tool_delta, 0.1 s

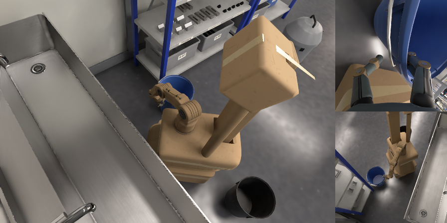R 109 1306 842, 39 88 27, 72 -48 51, 33, tips 0 -24 122, 10 24 123, -10 24 123. Camera 1528, 9 86 51, 99 -10 0

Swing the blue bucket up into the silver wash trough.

R500496510500501500491t500505500i500495500m500495500
